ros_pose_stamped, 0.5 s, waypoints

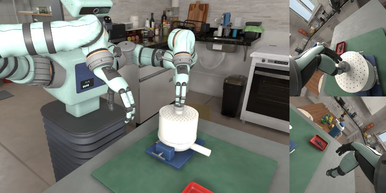R 505 -225 252, 0 0 -100, 99 -17 0, 60, tips 12 3 104, 21 75 105, 6 76 105. L 523 22 205, 0 0 -100, -65 76 0, 20, tips 13 -21 105, 20 -53 106, 6 -55 105. Base. Camera 848 -534 491, -59 70 -40, 76 65 0
right_pose: {position: {x: 0.5055, y: -0.2249, z: 0.2518}, orientation: {x: 0.766, y: 0.643, z: 0.000, w: 0.001}}
right_gripper: {position: 0.0602}
right_thumb: {thumb_x: 0.0124, thumb_y: 0.0028, thumb_z: 0.1042}
right_index: {index_x: 0.0206, index_y: 0.0753, index_z: 0.1048}
right_middle: {middle_x: 0.0056, middle_y: 0.0759, middle_z: 0.1054}
left_pose: {position: {x: 0.5232, y: 0.0222, z: 0.2049}, orientation: {x: -0.345, y: 0.939, z: 0.001, w: 0.002}}
left_gripper: {position: 0.0201}
left_thumb: {thumb_x: 0.0128, thumb_y: -0.0213, thumb_z: 0.1046}
left_index: {index_x: 0.0197, index_y: -0.0531, index_z: 0.1059}
left_middle: {middle_x: 0.0056, middle_y: -0.0550, middle_z: 0.1049}
base: {forward: 0.0000, left: 0.0000, turn_left: 0.000}

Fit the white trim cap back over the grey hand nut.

right_pose: {position: {x: 0.5055, y: -0.2248, z: 0.2518}, orientation: {x: 0.766, y: 0.643, z: 0.000, w: 0.001}}
right_gripper: {position: 0.0604}
right_thumb: {thumb_x: 0.0119, thumb_y: 0.0030, thumb_z: 0.1042}
right_index: {index_x: 0.0205, index_y: 0.0755, index_z: 0.1048}
right_middle: {middle_x: 0.0057, middle_y: 0.0758, middle_z: 0.1055}
left_pose: {position: {x: 0.5237, y: 0.0244, z: 0.2122}, orientation: {x: -0.345, y: 0.939, z: 0.001, w: 0.003}}
left_gripper: {position: 0.0197}
left_thumb: {thumb_x: 0.0128, thumb_y: -0.0233, thumb_z: 0.1046}
left_index: {index_x: 0.0195, index_y: -0.0560, index_z: 0.1050}
left_middle: {middle_x: 0.0056, middle_y: -0.0551, middle_z: 0.1049}
base: {forward: 0.0000, left: -0.0001, turn_left: 0.000}
